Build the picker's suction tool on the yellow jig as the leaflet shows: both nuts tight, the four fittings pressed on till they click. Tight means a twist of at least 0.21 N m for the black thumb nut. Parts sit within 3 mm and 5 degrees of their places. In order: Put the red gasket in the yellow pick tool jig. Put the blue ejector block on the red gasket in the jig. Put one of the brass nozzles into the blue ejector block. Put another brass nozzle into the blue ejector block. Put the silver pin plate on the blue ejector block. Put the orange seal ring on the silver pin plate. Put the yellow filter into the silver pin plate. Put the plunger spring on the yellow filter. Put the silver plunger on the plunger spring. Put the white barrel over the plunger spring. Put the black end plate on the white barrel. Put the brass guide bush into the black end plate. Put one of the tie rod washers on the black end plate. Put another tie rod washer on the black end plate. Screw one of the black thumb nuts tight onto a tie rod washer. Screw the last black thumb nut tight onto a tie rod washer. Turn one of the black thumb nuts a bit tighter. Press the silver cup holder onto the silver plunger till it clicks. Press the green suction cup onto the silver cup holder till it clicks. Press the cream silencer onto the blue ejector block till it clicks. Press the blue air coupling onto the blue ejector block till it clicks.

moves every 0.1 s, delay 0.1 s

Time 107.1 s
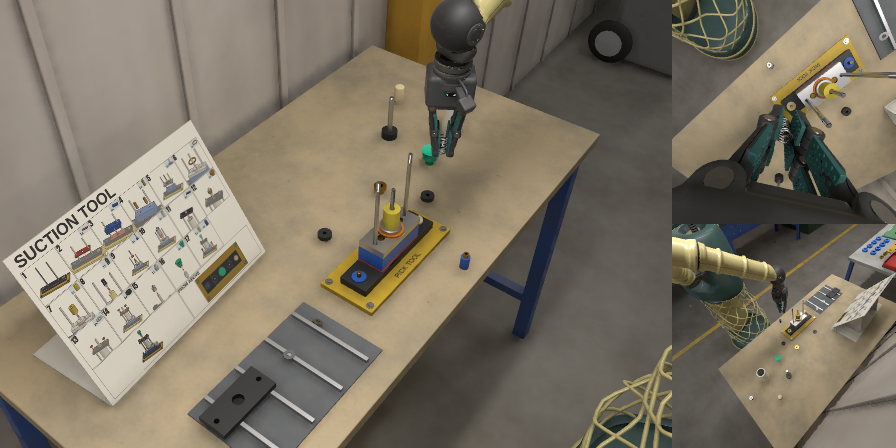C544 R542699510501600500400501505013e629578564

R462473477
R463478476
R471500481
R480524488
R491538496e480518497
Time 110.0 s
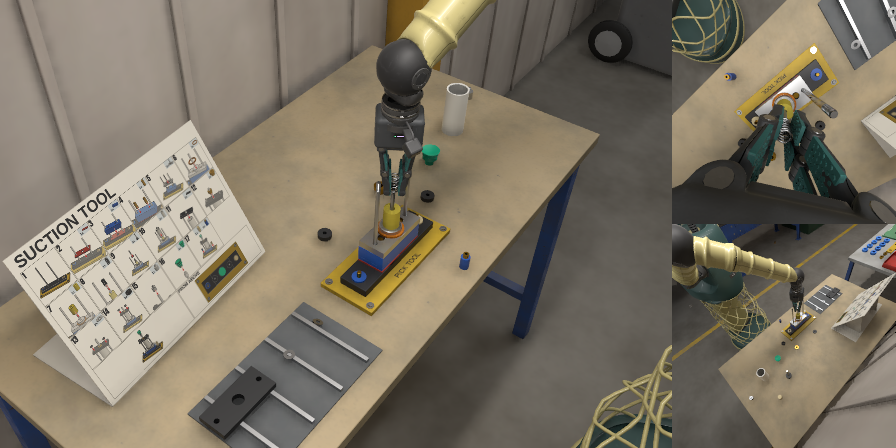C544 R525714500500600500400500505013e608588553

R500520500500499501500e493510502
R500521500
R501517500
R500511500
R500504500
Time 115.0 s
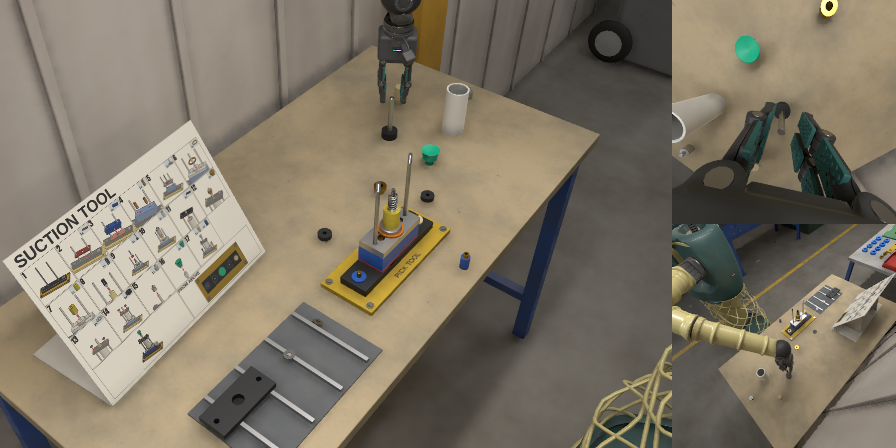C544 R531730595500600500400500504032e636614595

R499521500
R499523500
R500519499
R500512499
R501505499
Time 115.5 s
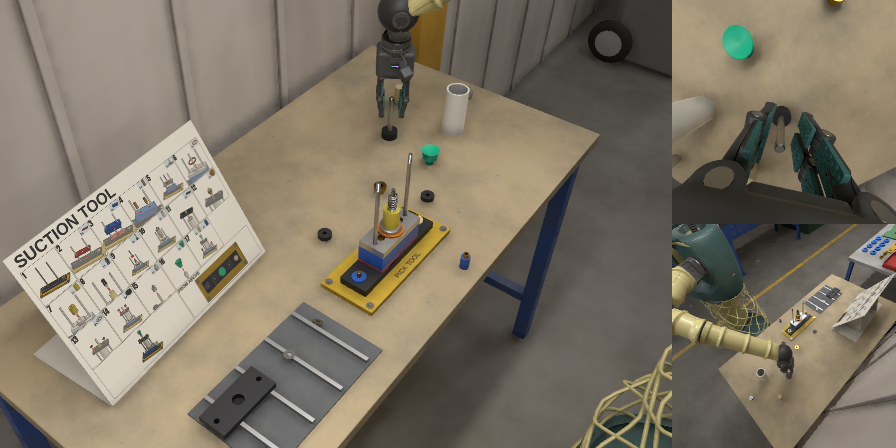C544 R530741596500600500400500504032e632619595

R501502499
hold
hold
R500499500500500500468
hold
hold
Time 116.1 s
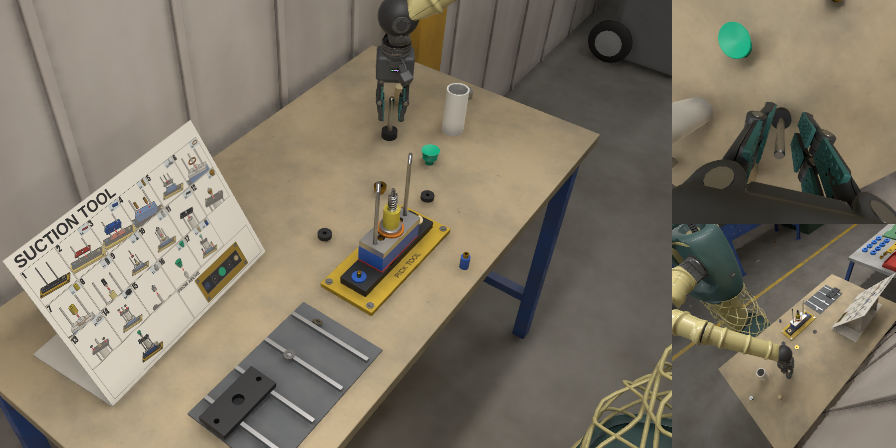C544 R531742596500600500400500504027e632619595

hold
hold
hold
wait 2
R500488499e504497501
R500475497e508490501
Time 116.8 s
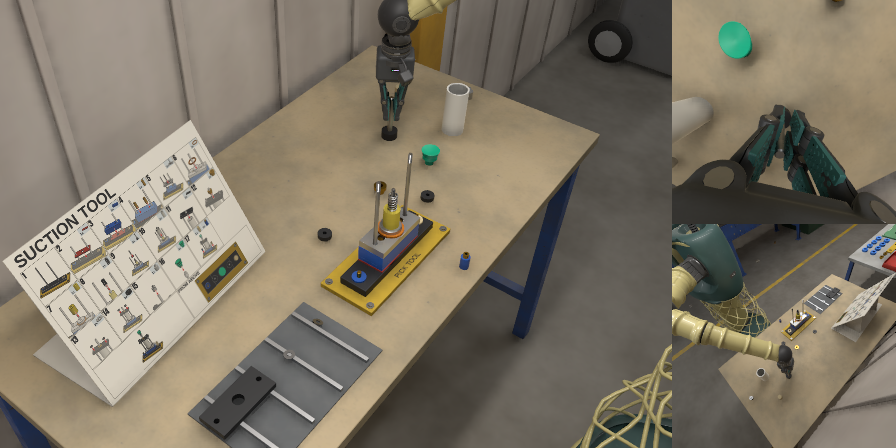C544 R531741596500600500400500504011e633619595

R500462489e509480497
R499455479e508475494
R498457469
R497463462
R497469456
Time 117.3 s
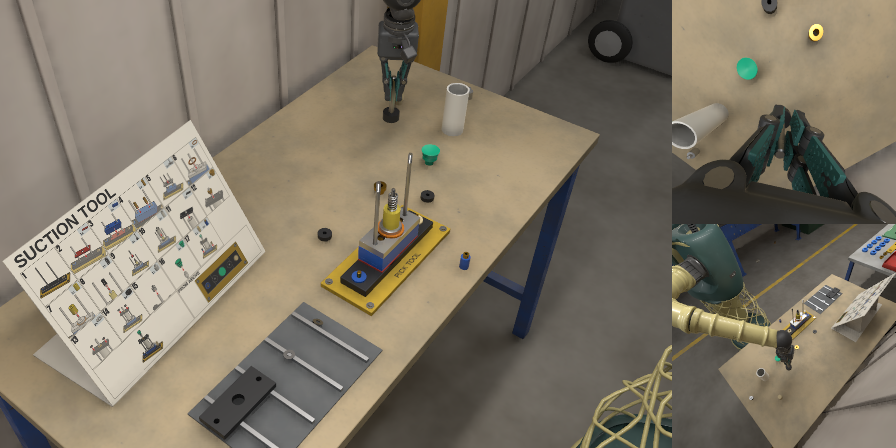C544 R530720583499600500400499504011e637606591

R497472453e495480486
R497473452
R497474453
R497474453
R497474453e493482482
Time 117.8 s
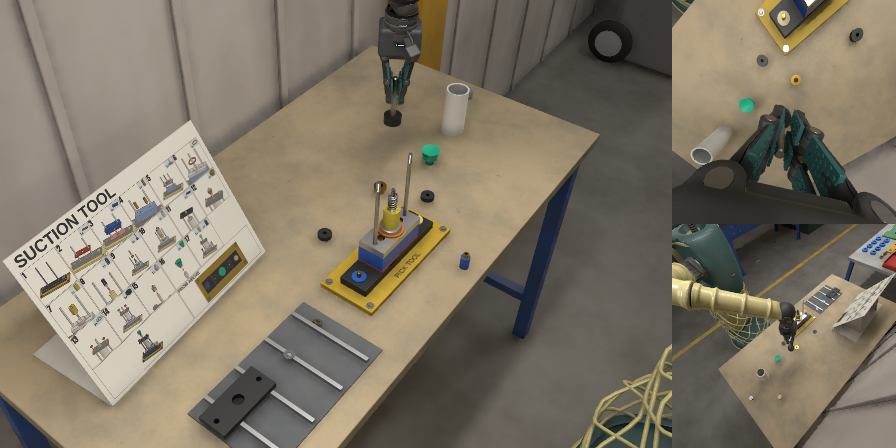C544 R528705558499600500400499504011e634594582

R497473453e493484483
R497474453
R497474453
R498474453
R497473453e492484478
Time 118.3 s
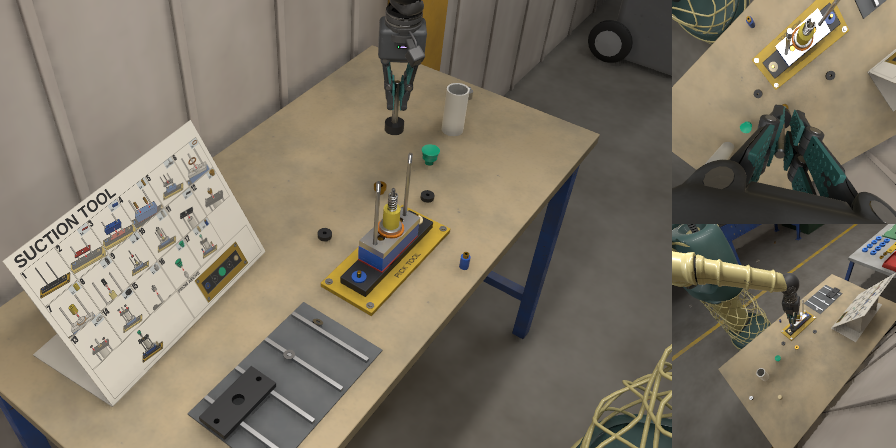C544 R527691532500600500400500504011e630583571

R497474453e491486478
R497476453e491485476
R497479452e490486475
R497488450e486490474
R497501452e482495474
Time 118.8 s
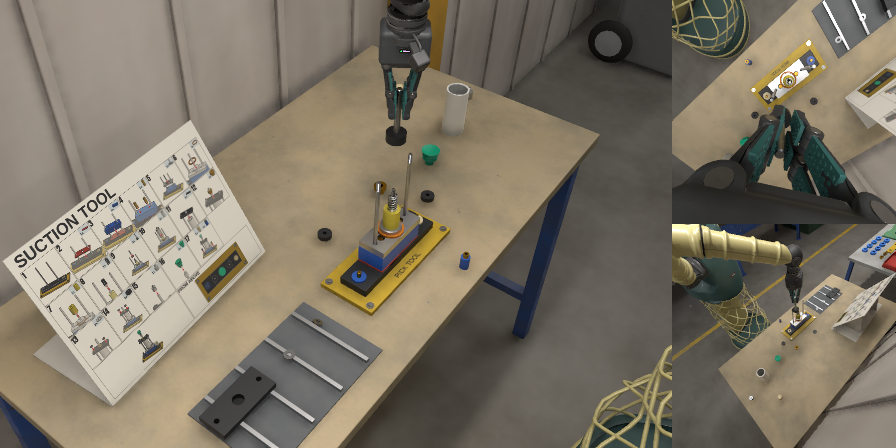C544 R525680506500600500400500504011e624576557

R498520465e480503481
R499534481
R500531493
R500520499
R500509500
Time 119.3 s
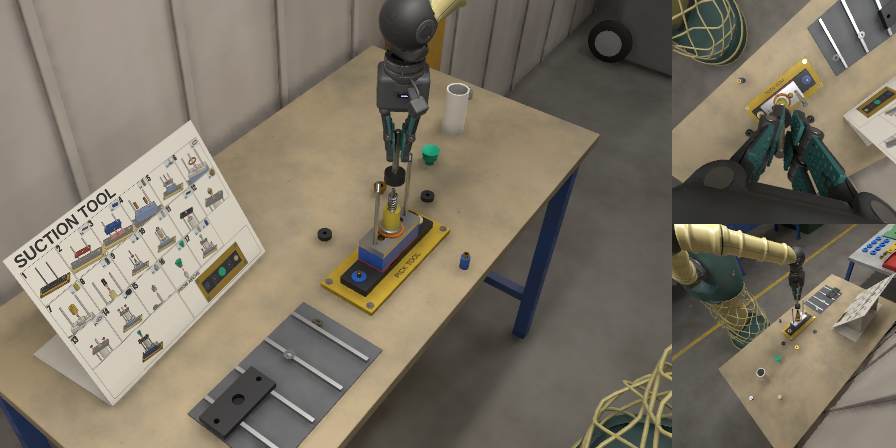C544 R524692496500600500400500504011e616578551

hold
hold
hold
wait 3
R500501500
R500503500
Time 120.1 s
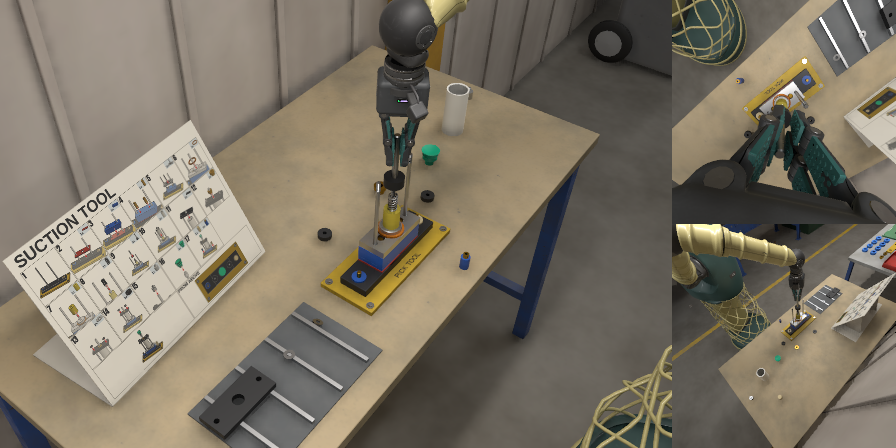C544 R524693496500600500400500504011e615579551

R501504501
R501504501
R500504500
R500505500
R500505500
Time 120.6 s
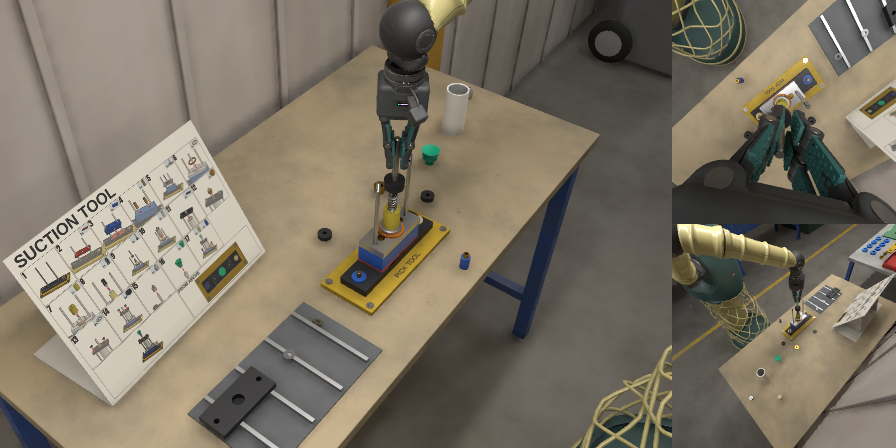C544 R524696496500600500400500504011e615580551

R500505500
R500505500
R500504500
R500504499
R500505499
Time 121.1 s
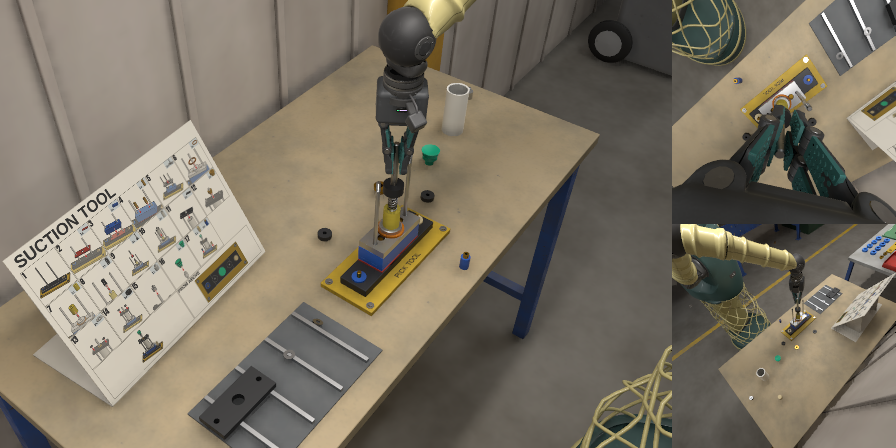C544 R524698496500600500400500504011e614581551

hold
R501501500
hold
hold
R500499500500500499500
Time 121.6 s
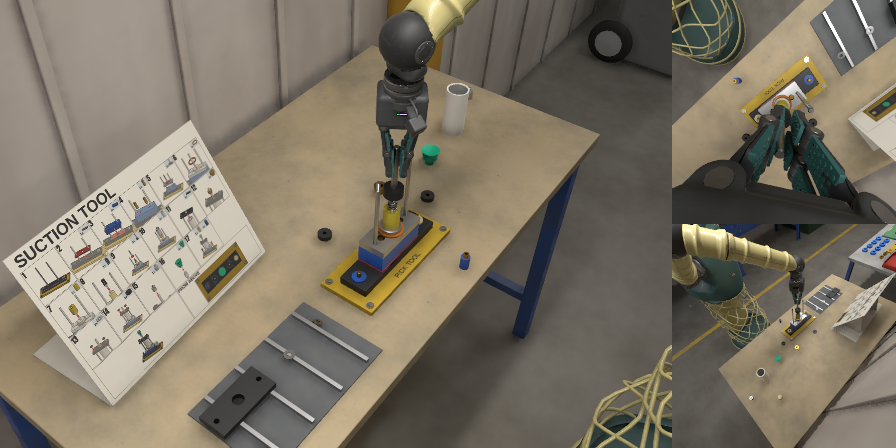C544 R525700496500600500400500504011e613581551

hold
hold
R500500499500500500515
hold
R500500500
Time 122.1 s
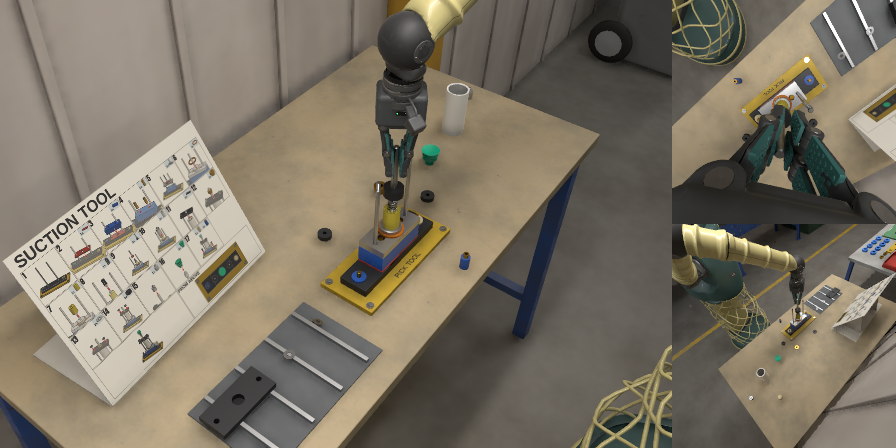C544 R524700496500600499400500504024e613581551

hold
hold
hold
R500487499e504497502
R501474501e510492503
R504464508e518488507
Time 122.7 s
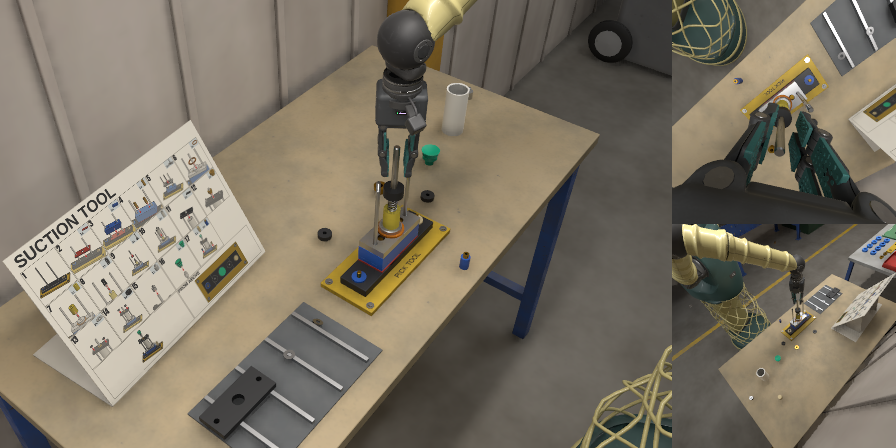C544 R524696496500600499400500504026e615580552

R508464518500500500540e524488513
R513482532500500500540e525495522
R518504544500500500540e524503529
R520517549500500499524e523508532
R520518549e523509531
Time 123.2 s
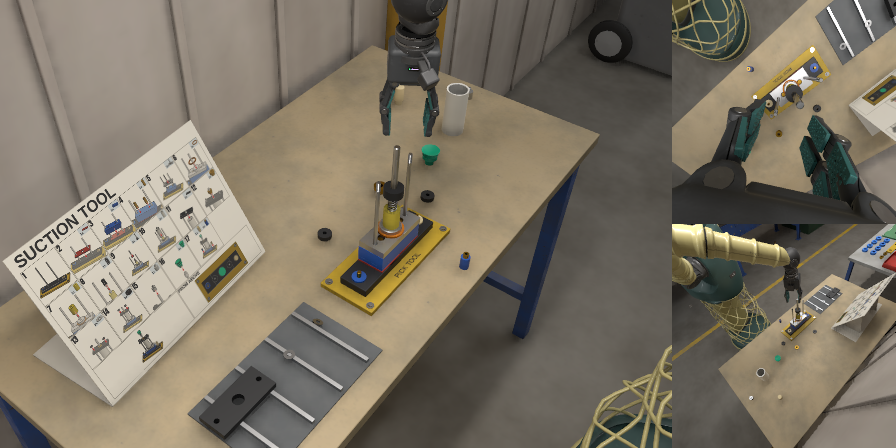C544 R531688512500600499400500504069e629578564

R520518547e523510529
R520518546e523510528
R520518547e524511527
R519518548e524512526
R520519548e525513525
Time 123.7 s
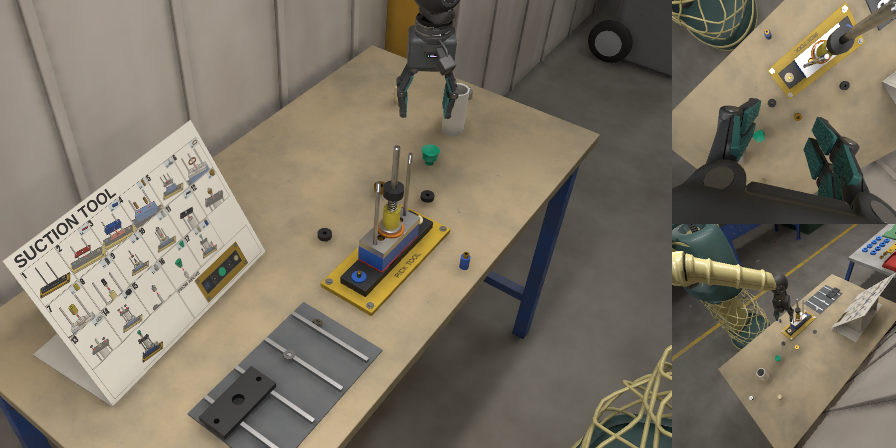C544 R542698539500600499400500504069e642585580

R520518547e525514524
R520518547e525515524
R520518548e525515523
R519519547e525515521
R519519547e525517520
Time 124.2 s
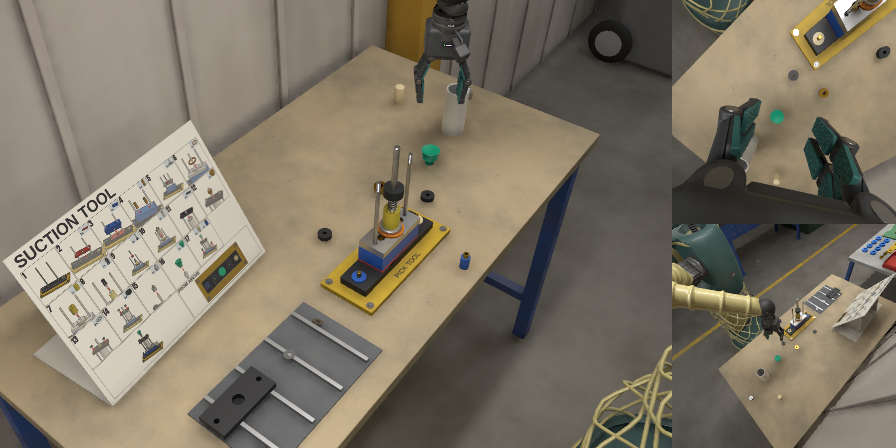C544 R553708565500600499400500504069e656593593

R520518547e525517519
R520518547e525517518
R520518548e524517516
R519519547e522517515
R518520543e518517513
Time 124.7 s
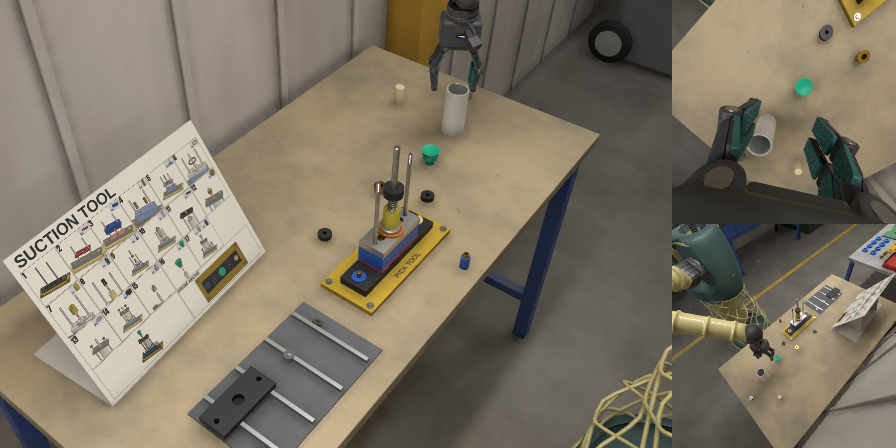C544 R564718591500600499400500504069e670603603

R516521537e515517511
R510519523
R505515512
R501507503
hold
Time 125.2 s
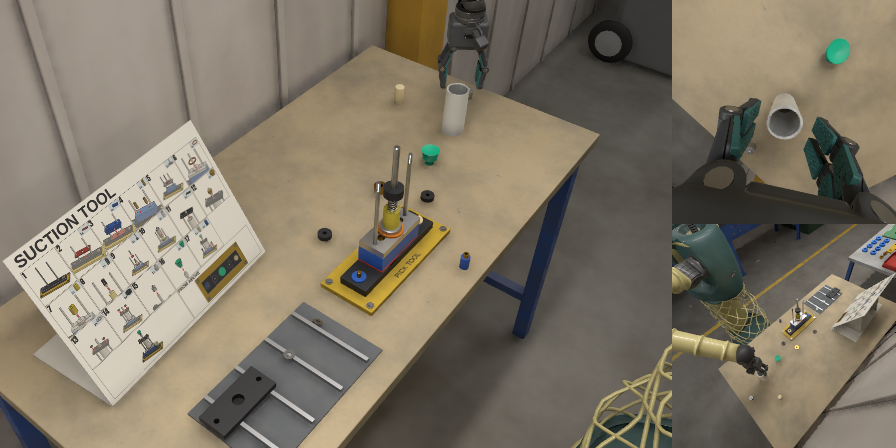C544 R570729606501600499400501504069e673610607

hold
hold
hold
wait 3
R499499499
hold
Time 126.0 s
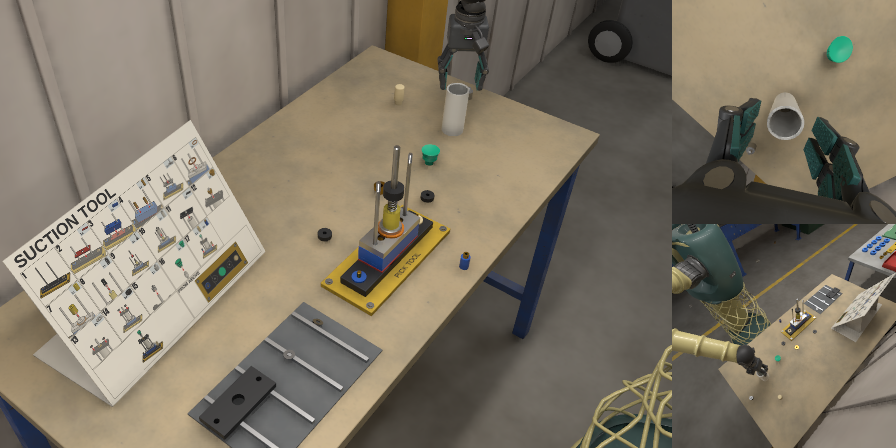C544 R569729606501600500400501504069e673609607

hold
hold
hold
R500500499
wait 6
R499507500
R499515501
R499517501
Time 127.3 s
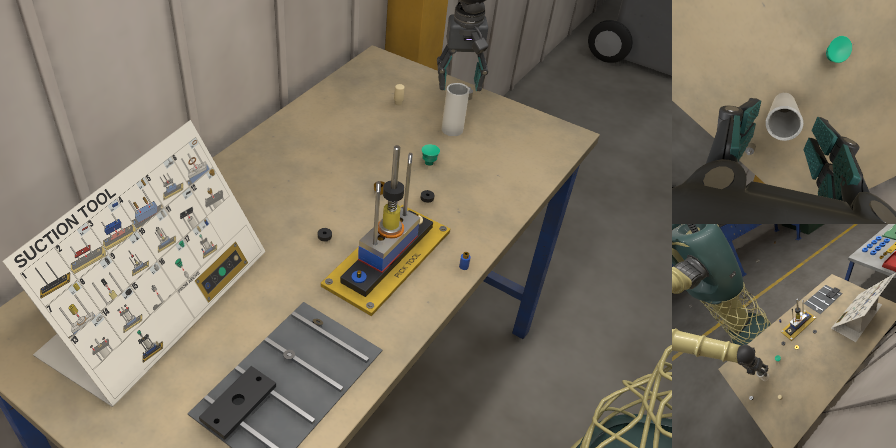C544 R569731605501600500400501504069e671611607

R500513501
R500507500
R500501499
hold
hold
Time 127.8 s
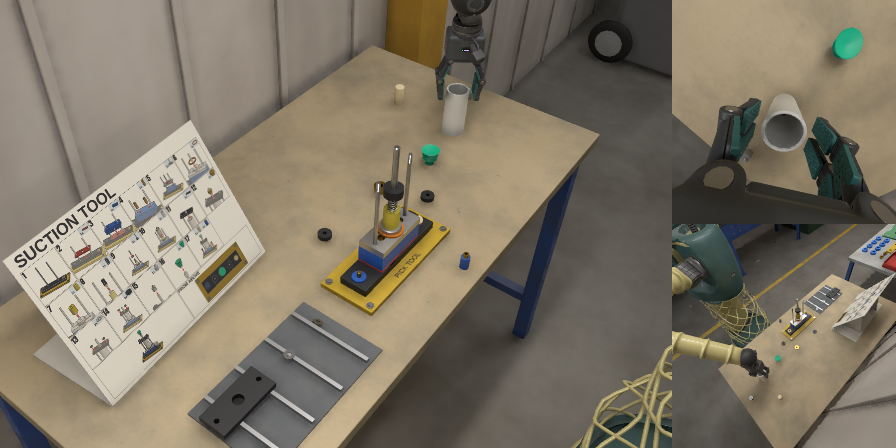C544 R569736606501600500400501504069e670612607

R500499500500500501460
R500500500500500501460
R500500499500500500460
R500499499500500500460
R500500499501500500490
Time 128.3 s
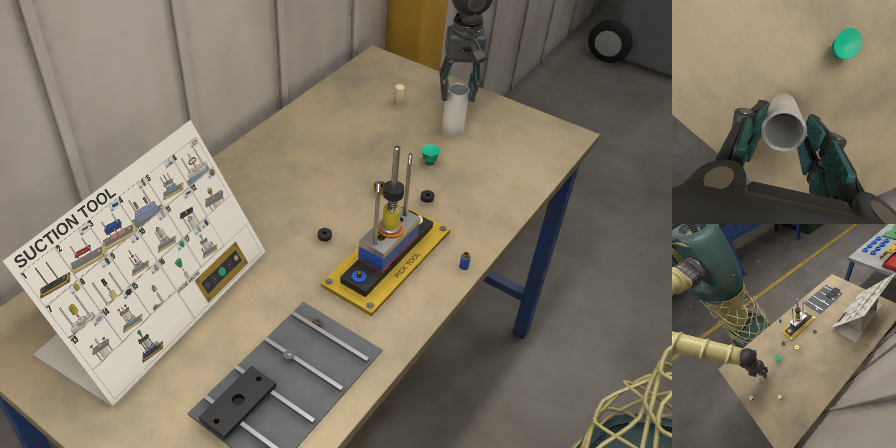C544 R569736606500600499400500504049e670612607

R500500499500500500490
R500500499500500500490
hold
hold
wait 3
R499488497e504497500
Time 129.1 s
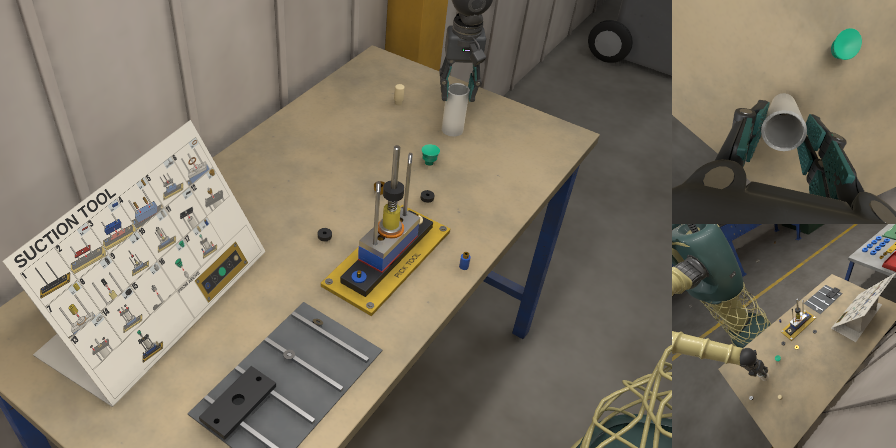C544 R569736606500600500400500504049e670612607

R497476492e506492498
R491468478e500484493
R486466464e491479489
R482467457e485477486
R481469456e483478485
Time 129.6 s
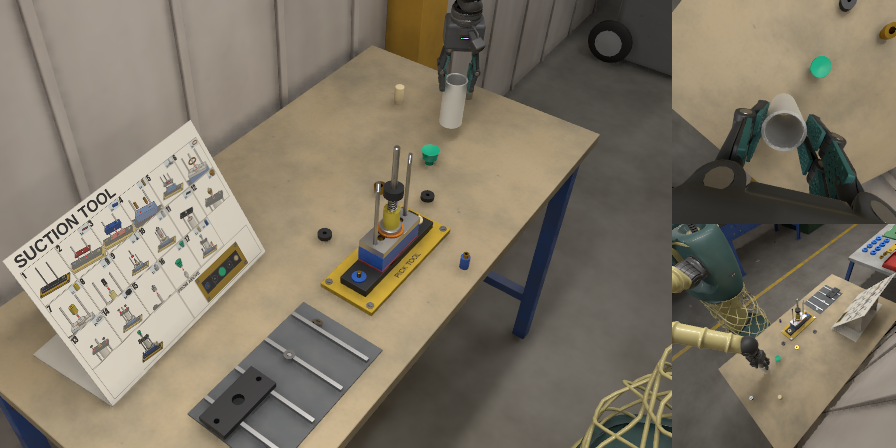C544 R563720592500600500400500504049e668603603

R482469457e483479484
R483469457e483480483
R482470456e483480482
R481469456e482480481
R482469457e482481481
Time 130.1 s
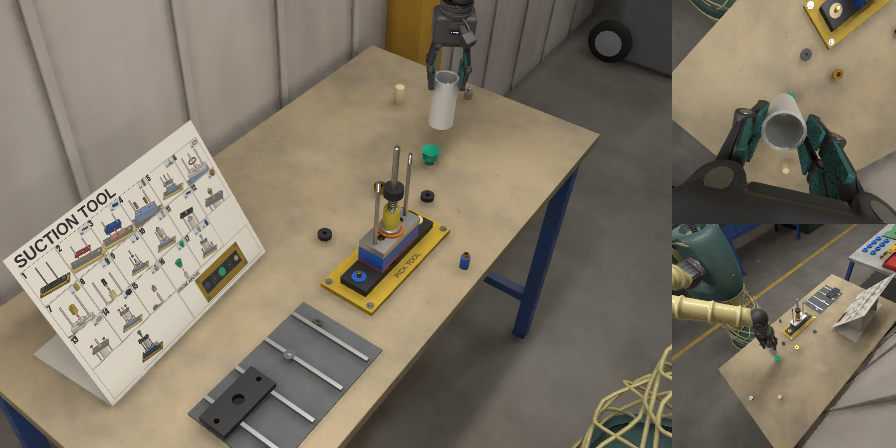C544 R553704569500600500400500504049e658591593

R482470457e482482480
R482470457e482482479
R482470457e482482478
R482469457e482483477
R482469456e482484476
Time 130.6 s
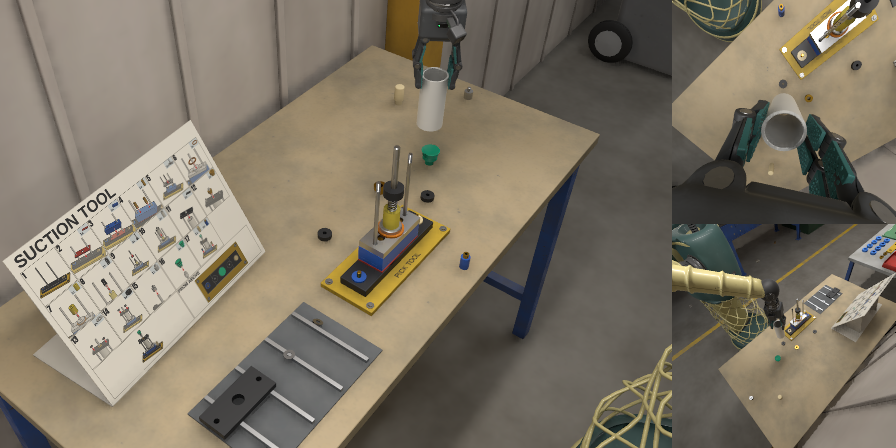C544 R544687545500600500400500504049e648581581

R482469456e482484475
R482470458e482485475
R482470457e482486474
R482470456e482487473
R482471457e483488472
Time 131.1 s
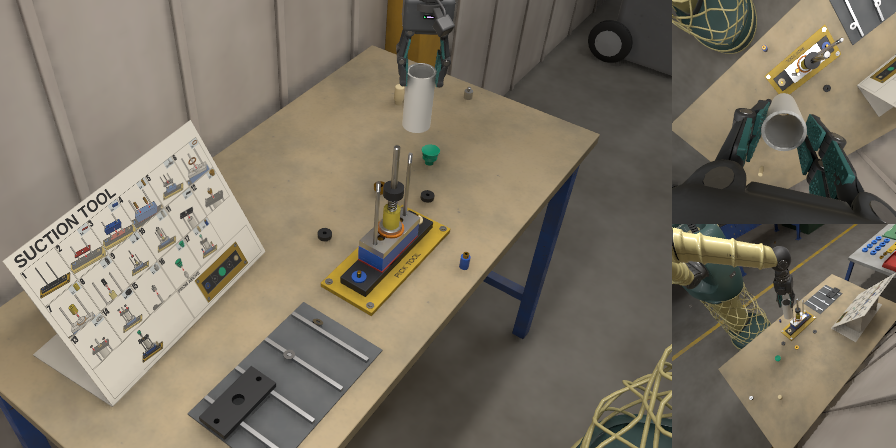C544 R534671522500600500400500504049e638573566

R481471457e482489471
R481478455e479491470
R482490456e477495472
R488517471e478504483
R495541488e481512495
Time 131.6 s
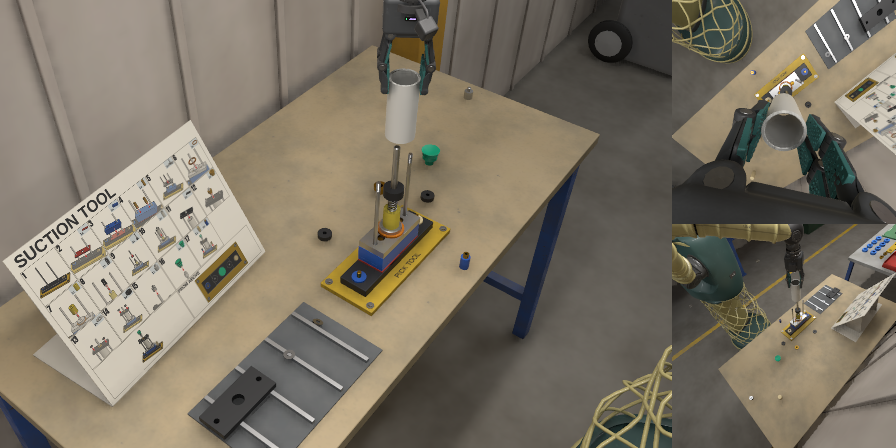C544 R524665500500600501400500504049e627569551

R499552499499501500500e483515502
R500548501e485515503
R501535500
R501522499
R501510500
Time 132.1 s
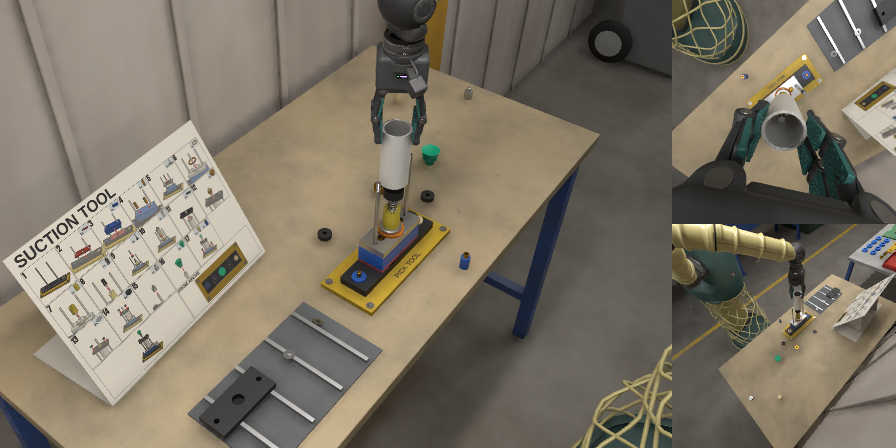C544 R524686499500600500400500505049e619576552

hold
hold
hold
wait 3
R501500501
hold
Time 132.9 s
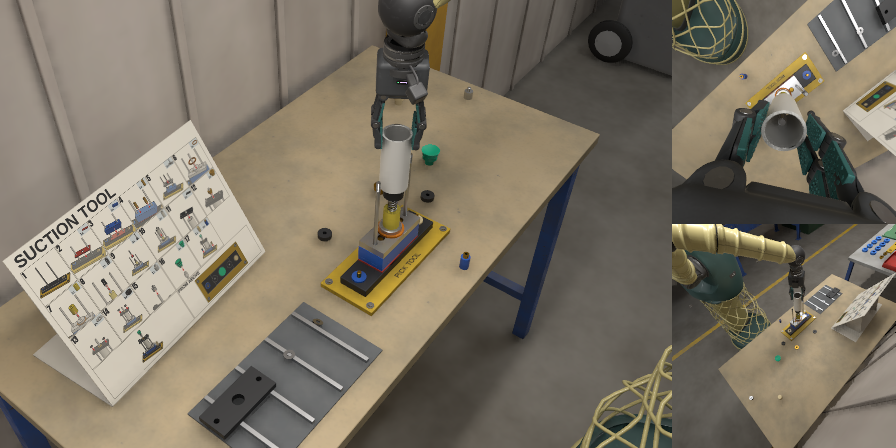C544 R524687500500600500400500505049e619576552

hold
hold
hold
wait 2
R500508500
R500517499
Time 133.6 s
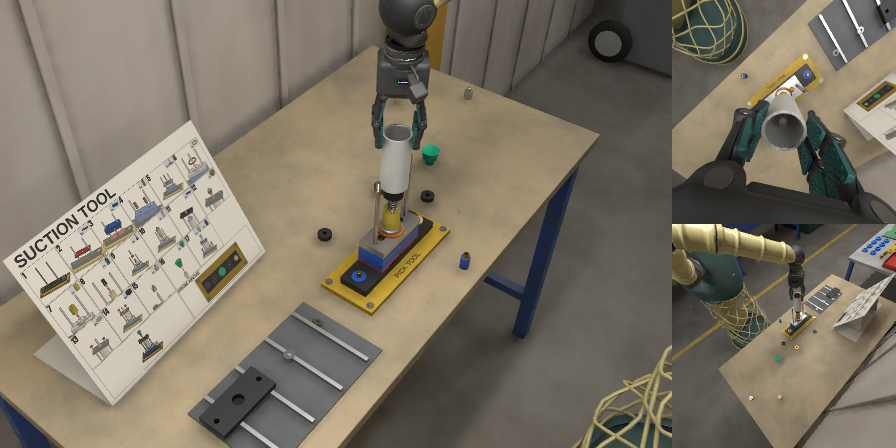C544 R524688500500600500400500505049e619577552

R500523499
R500523500
R500524500
R500524500e490511502
R500525500
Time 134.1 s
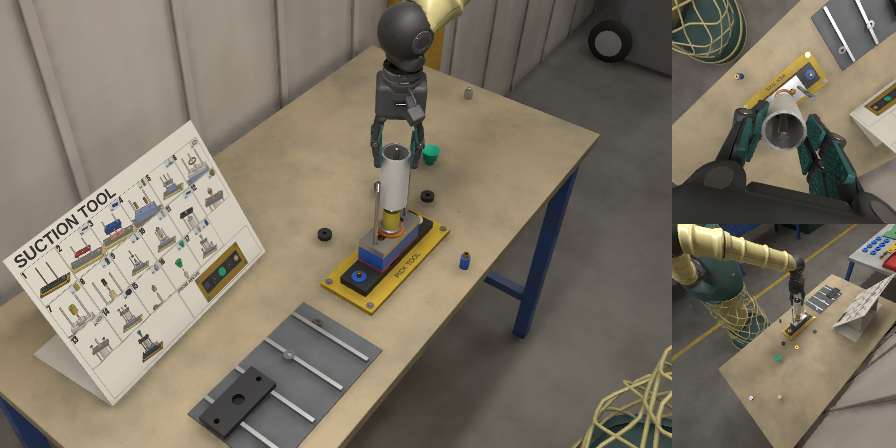C544 R524700500500600500400500505049e613582552

R500524500
R501520499
R501515499
R501508500
hold
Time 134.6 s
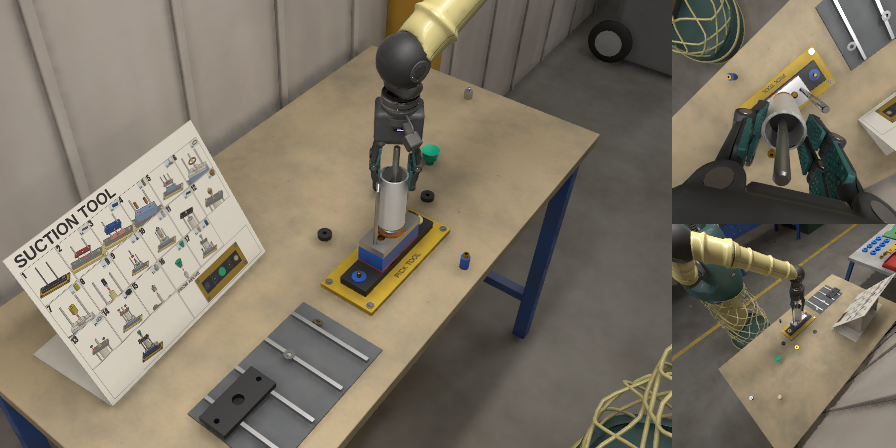C544 R525711500500600500400501505049e609585551

R500499500
hold
hold
R500502500
R500504500
R500504499
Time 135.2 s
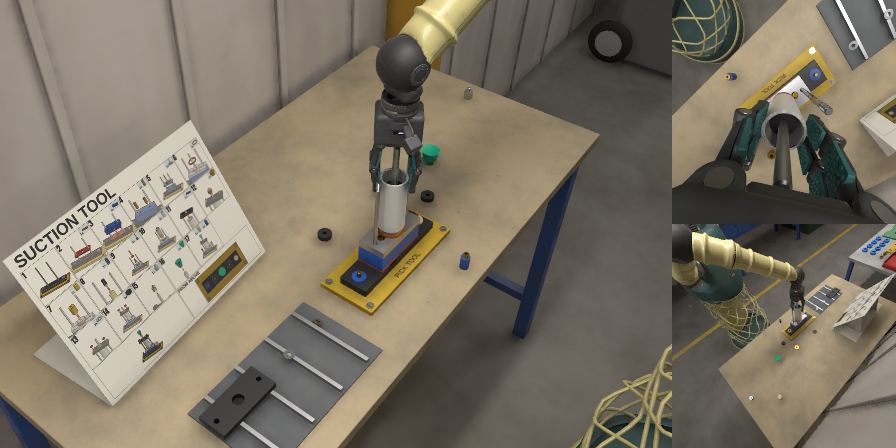C544 R525712500500600500400500505049e609586551

R500504499
R500504500
R500504500
hold
hold
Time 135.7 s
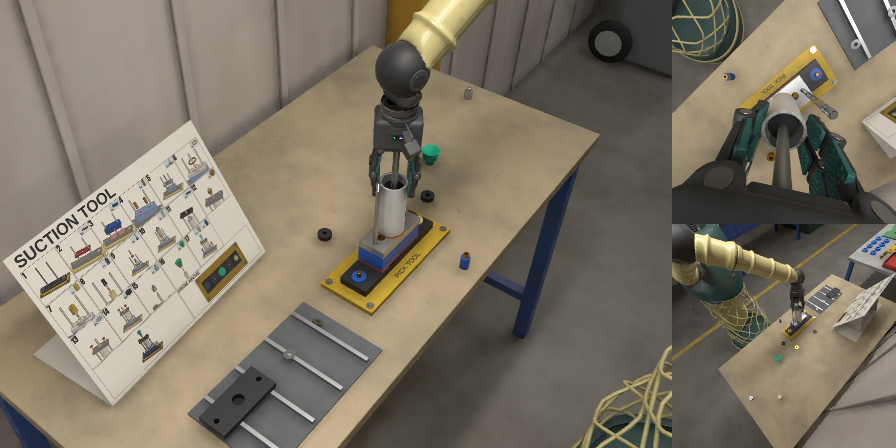C544 R524714500500600500400500505049e608586551

R500500500
hold
hold
hold
R500500499500500500514
R500500499500500500511
